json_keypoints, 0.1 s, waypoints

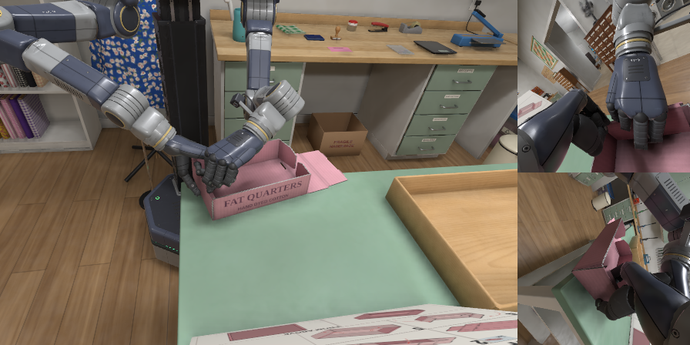R 530 -111 827, 49 5 -87, -3 100 4, 11, tips 15 33 124, 23 60 125, 6 59 124, -10 45 57, -21 40 53. L 585 -105 876, 15 -35 -92, -33 86 -38, 0, tips 21 -44 80, 17 -49 125, 6 -44 74, -10 -40 66, -22 -38 60. Base. Camera 1032 -237 1310, -68 36 -64, 41 91 8
{"right": {"points": [470.6, -116.6, 931.3, 530.5, -126.5, 826.6, 529.4, -95.1, 827.7], "thumb": [14.7, 32.9, 123.6], "index": [23.3, 59.6, 124.7], "middle": [5.6, 59.1, 124.4], "ring": [-10.2, 44.8, 57.0], "little": [-21.1, 40.5, 53.0]}, "left": {"points": [567.3, -62.4, 987.2, 581.5, -96.2, 872.5, 588.0, -113.5, 880.1], "thumb": [21.0, -44.2, 80.2], "index": [17.0, -48.8, 124.8], "middle": [5.8, -43.6, 74.1], "ring": [-9.9, -40.2, 65.8], "little": [-22.2, -38.4, 59.8]}, "base": [0.0, 0.0, 0.000]}

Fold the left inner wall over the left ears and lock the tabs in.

{"right": {"points": [469.0, -121.0, 913.4, 527.0, -135.9, 807.5, 525.6, -96.0, 808.6], "thumb": [13.8, 22.2, 124.1], "index": [23.1, 58.2, 124.4], "middle": [5.6, 57.6, 124.0], "ring": [-10.2, 44.4, 57.5], "little": [-20.6, 40.5, 53.5]}, "left": {"points": [570.1, -62.5, 970.6, 582.4, -93.8, 855.0, 589.1, -111.3, 862.2], "thumb": [21.2, -44.0, 80.1], "index": [18.4, -38.9, 121.4], "middle": [5.7, -43.6, 74.0], "ring": [-9.7, -40.2, 66.1], "little": [-22.2, -38.5, 59.7]}, "base": [-0.1, -0.1, -0.001]}
